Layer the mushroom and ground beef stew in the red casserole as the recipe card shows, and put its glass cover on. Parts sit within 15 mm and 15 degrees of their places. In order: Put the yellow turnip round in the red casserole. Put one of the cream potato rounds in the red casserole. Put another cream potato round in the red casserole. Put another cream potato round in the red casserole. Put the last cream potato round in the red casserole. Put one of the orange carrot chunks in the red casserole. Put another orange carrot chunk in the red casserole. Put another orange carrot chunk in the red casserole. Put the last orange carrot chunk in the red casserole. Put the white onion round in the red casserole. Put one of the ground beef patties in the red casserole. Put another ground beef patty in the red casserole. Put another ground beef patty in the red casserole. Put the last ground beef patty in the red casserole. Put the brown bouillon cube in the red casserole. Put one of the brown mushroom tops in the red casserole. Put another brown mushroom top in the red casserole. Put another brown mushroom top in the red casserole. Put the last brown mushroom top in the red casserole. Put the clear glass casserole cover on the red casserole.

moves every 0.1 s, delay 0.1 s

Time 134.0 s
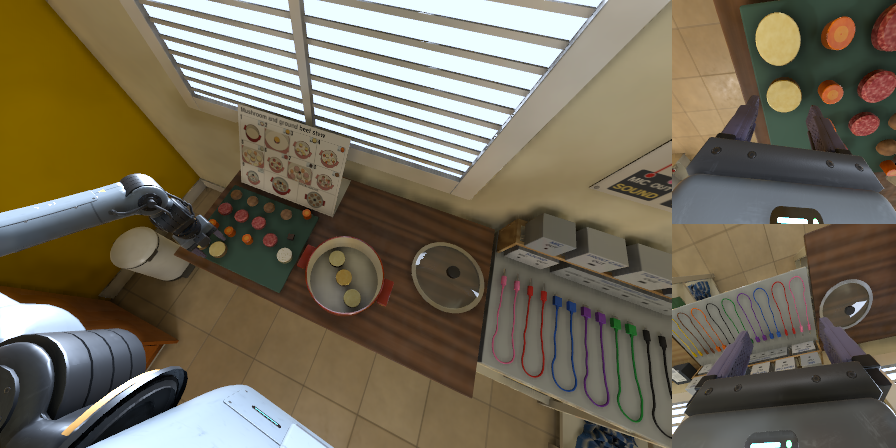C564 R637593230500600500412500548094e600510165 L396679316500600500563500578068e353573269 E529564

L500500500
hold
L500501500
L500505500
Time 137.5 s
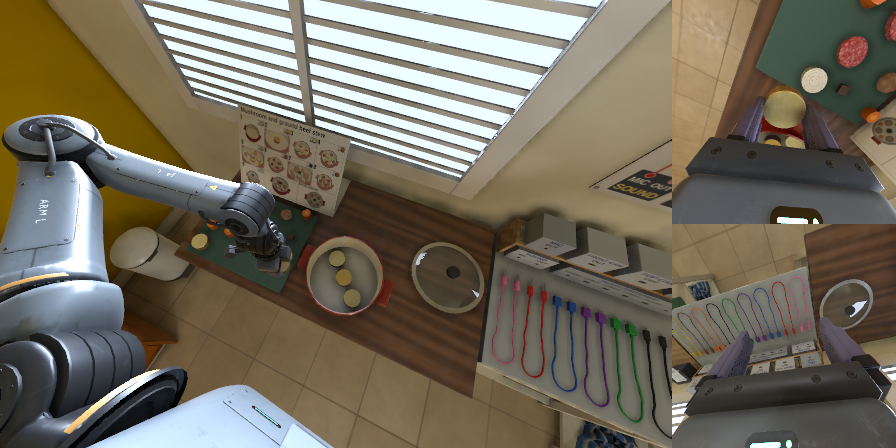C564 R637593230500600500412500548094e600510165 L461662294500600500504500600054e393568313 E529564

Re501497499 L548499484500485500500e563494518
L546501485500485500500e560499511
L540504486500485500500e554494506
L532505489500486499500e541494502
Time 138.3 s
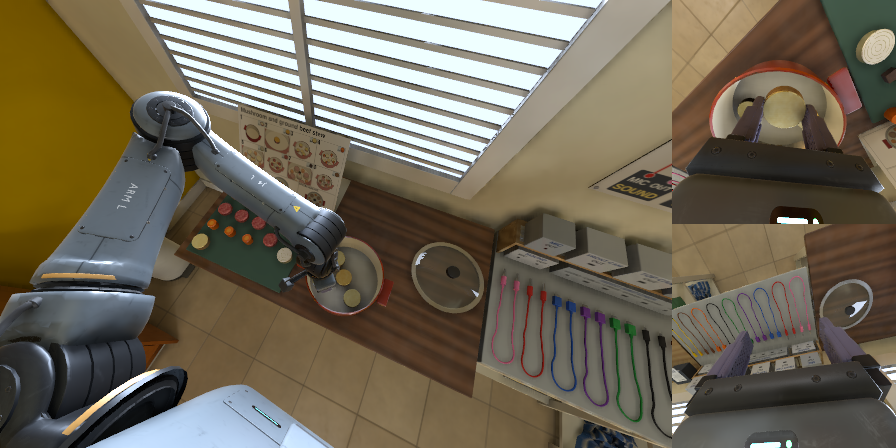C564 R637594230500600500412500548094e600510165 L490666285500600500466500594054e435566322 E529564

hold
hold
L500506500
L500515500
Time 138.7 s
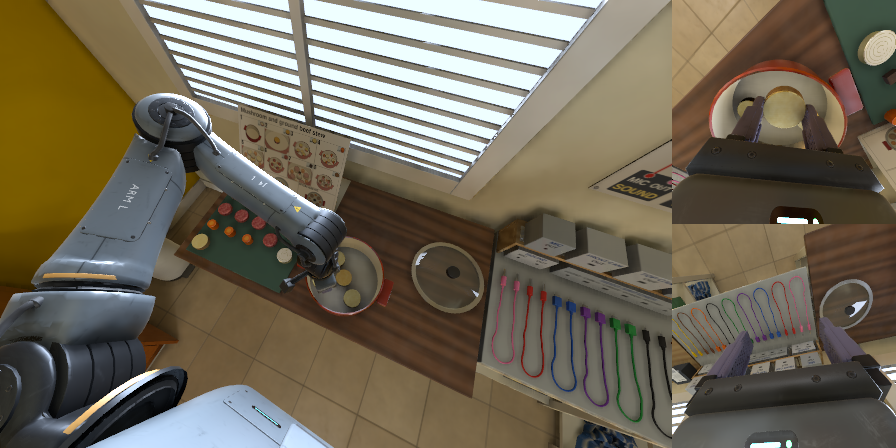C564 R637594230500600500412500548094e600510165 L490666284500600500466500594054e435567322 E529564

L500526501
L499534501
L500534500e505521498
L500531500e506516498
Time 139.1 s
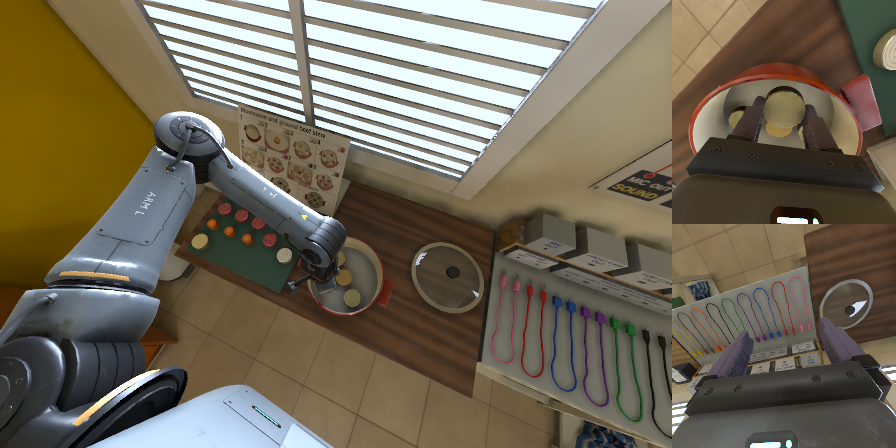C564 R637594230500600500412500548094e600510165 L490679285499600499466500594054e437574321 E529564

L500525501e503515498
L500519501
L500513501
L500508500501500500510
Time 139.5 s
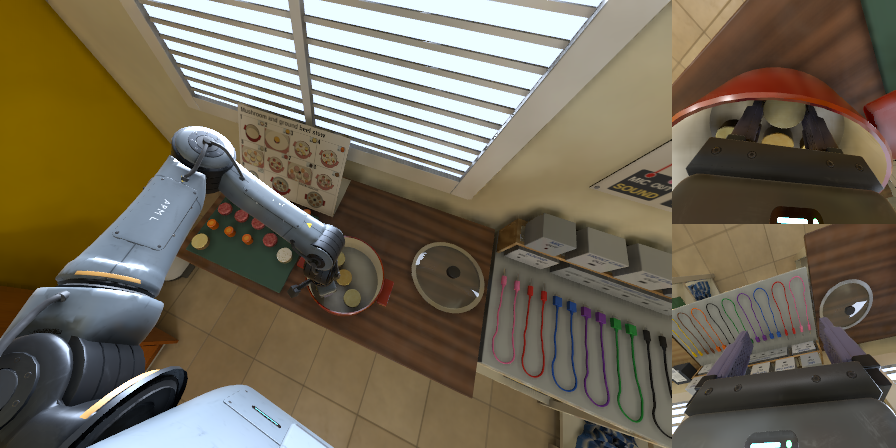C564 R637593230500600500412500548094e600510165 L490689285500600500466500594054e438581321 E529564

L500504500500500500508
hold
hold
hold
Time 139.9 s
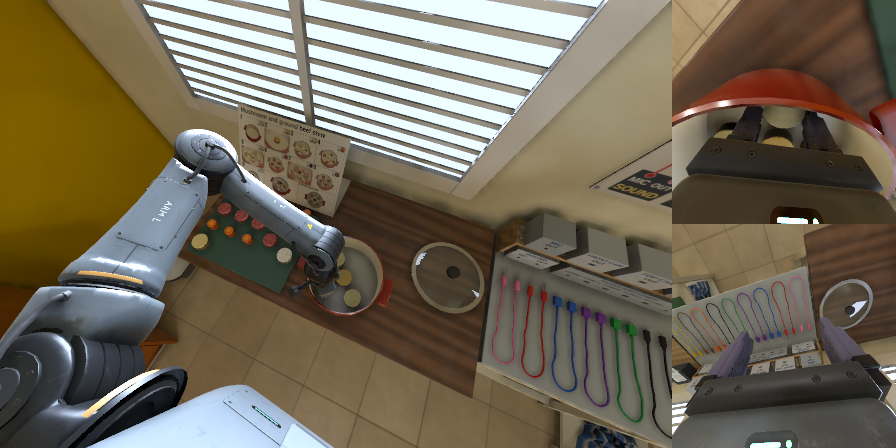C564 R637593230500600500412500548094e600510165 L490690285500600500466500594058e439582320 E529564

hold
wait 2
L500491500
L500480500
L500466501
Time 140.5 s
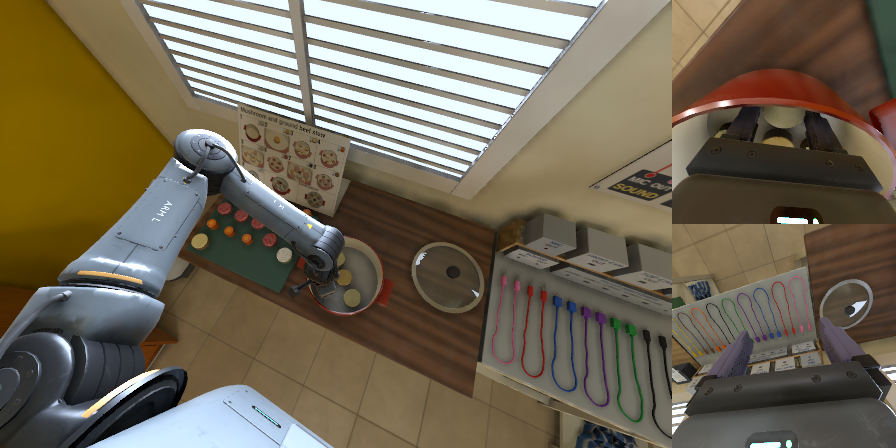C564 R637593230500600500412500548094e600510165 L490689285500600500466500594062e438581321 E529564

L499455500e494468504
L495454502
L489460504500500500506
L473472508
